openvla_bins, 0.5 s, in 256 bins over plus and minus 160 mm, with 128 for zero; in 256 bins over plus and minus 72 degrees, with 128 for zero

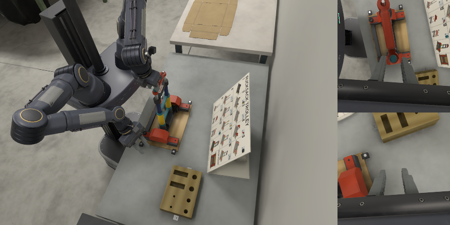R -114 162 1071, 49 70 52, -53 71 -46, 31. L -64 -108 996, 24 38 89, 84 38 -39, 29. Base. Camera 1095, -10 -59 -80

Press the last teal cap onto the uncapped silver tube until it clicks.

128 128 128 128 128 128 72 169 95 122 127 131 134 76 128 128 128
